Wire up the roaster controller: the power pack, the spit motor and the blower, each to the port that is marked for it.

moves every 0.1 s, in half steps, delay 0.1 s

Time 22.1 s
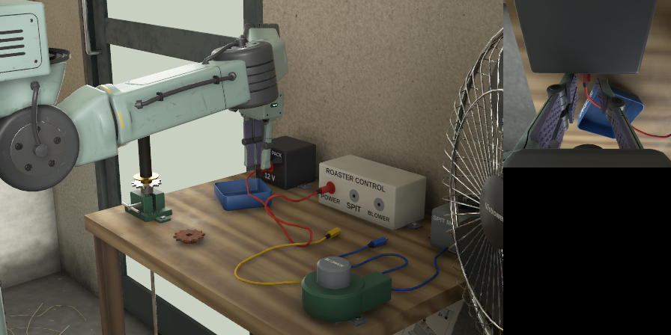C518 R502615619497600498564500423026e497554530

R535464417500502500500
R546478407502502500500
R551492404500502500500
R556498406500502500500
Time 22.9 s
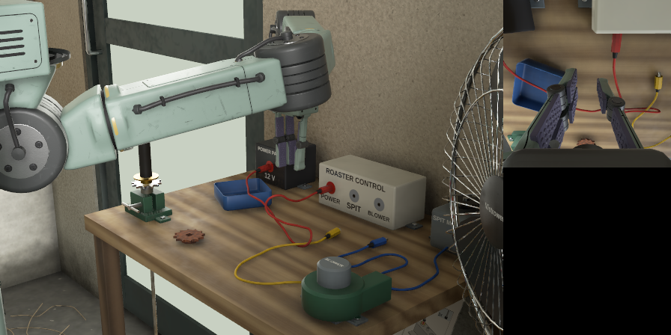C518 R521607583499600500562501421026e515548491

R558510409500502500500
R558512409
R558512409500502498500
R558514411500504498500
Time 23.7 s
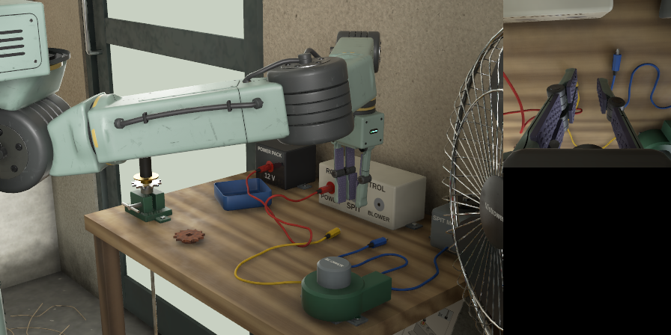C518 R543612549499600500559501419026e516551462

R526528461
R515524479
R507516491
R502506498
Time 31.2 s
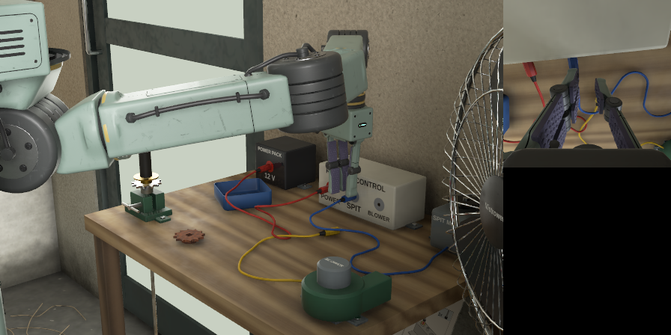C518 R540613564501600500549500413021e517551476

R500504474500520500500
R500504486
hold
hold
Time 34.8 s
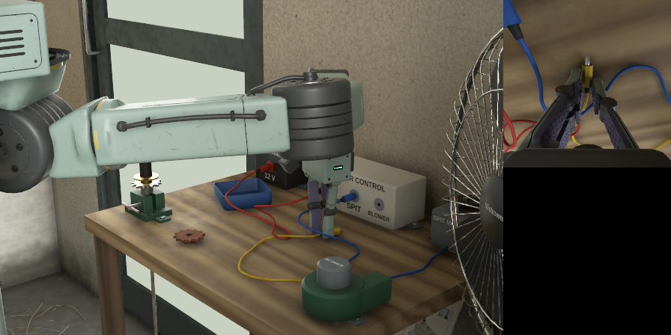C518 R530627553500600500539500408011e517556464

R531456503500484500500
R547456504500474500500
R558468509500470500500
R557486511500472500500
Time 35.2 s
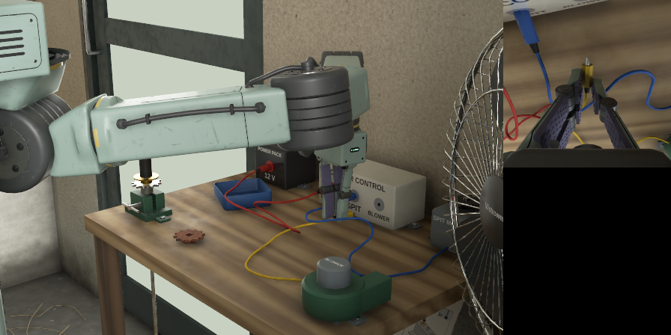C518 R537619554499600500551500414011e517553466

R547498515500478498500
R531504513500484498500
R515504508
hold
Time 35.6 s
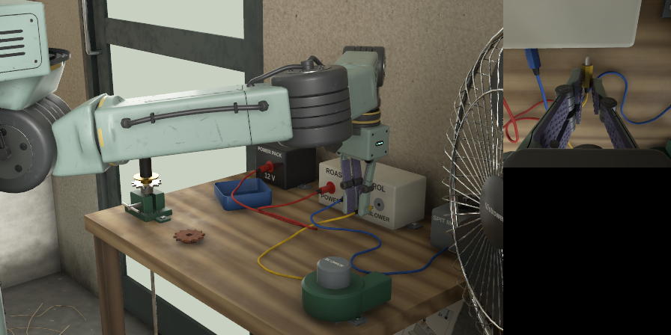C518 R546619557500600499563500422011e517554471

hold
hold
R507498505500498500500
R514498510500496500500
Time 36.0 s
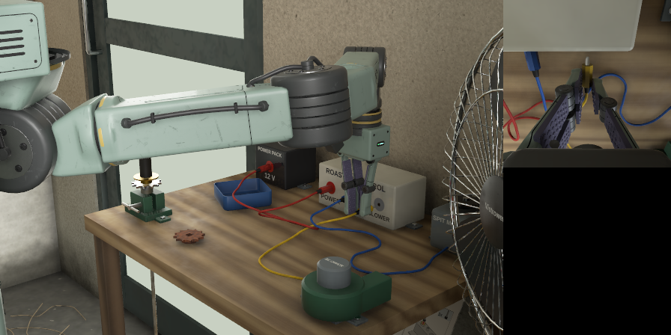C518 R546619557500600499563500422011e517554471

R514500514
R514500512
R514500512
R514500510502500500500
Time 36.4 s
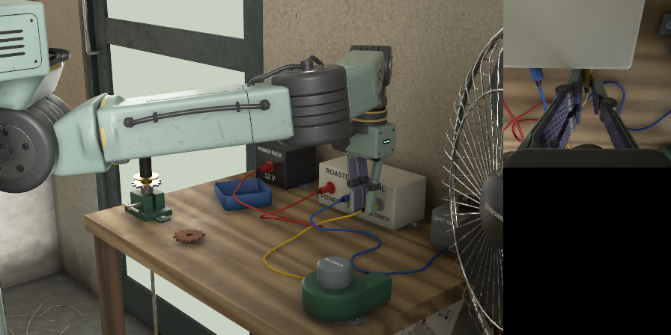C518 R549619559499600499564500423011e517554476

R516500512
R516500514
R518500513
R518500513
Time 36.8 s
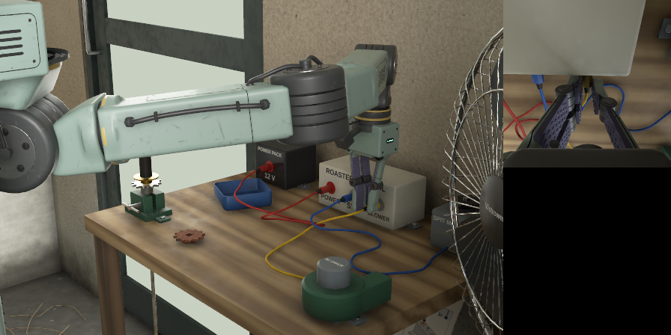C518 R550618560498600499564500423011e517555477

hold
R514500510
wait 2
R509500507
R505500503
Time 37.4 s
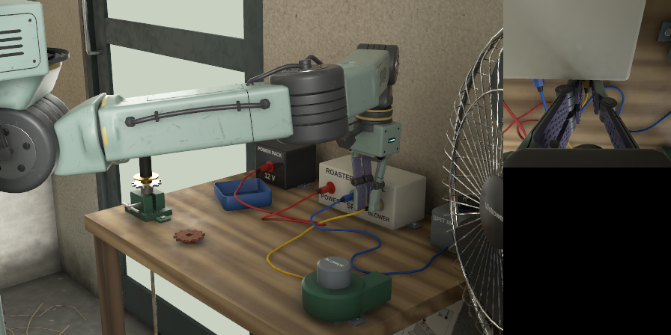C518 R550618560498600499564500423011e517555478

R502500500
R500500498
hold
hold
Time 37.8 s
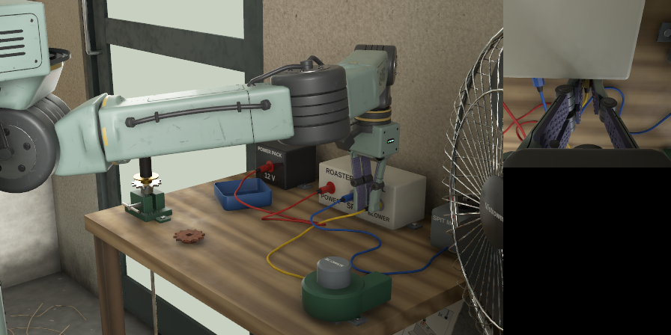C518 R550619560499600500564500423011e517555476

R498500498500500500514
hold
hold
hold
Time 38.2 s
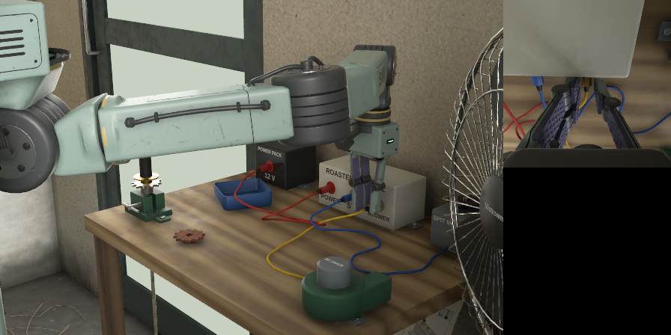C518 R550619560499600500564500424022e517555476

R500496500
R496480499
R488460498500500500540
R467442497500500500540
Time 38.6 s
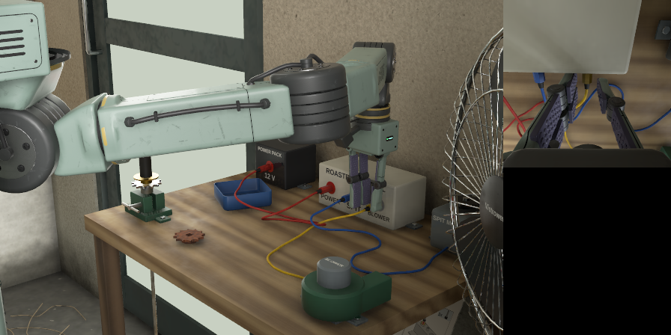C518 R549616560499600500564500423026e517554476

R448434494500500500540
R430436491500502500540
R418440491500502500540
R412452492498500500540
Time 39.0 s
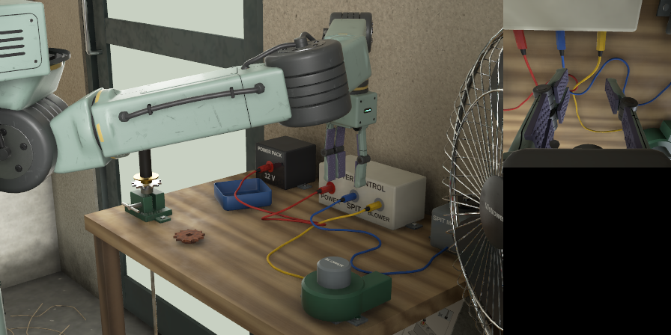C518 R536602558500600500564500423056e516545470

R408460493498500502540
R416468493500500502540
R432476493500500502540
R449484496500500502537
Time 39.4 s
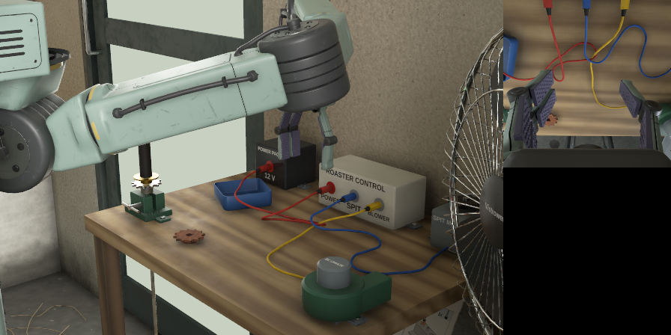C518 R521595557501600500564500423087e515541467

R465490498
R480494499
hold
hold
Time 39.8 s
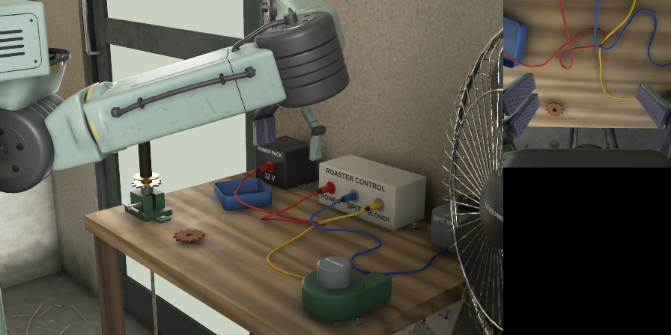C518 R514593556500600500564500423120e514539466

hold
hold
hold
hold
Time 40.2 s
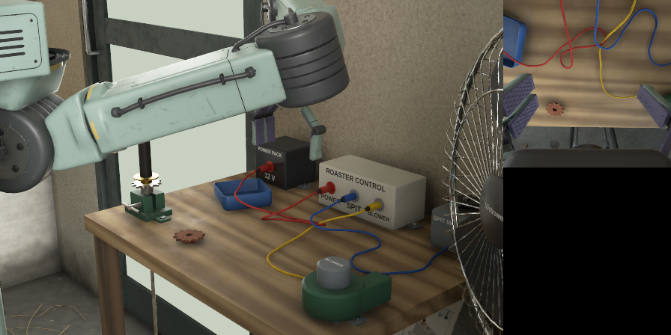C518 R514593556500600500564500423120e514539466

hold
hold
hold
hold
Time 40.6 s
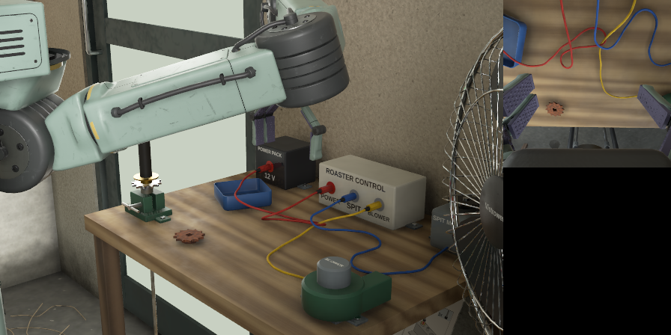C518 R514593556500600500564500423120e514539466

done
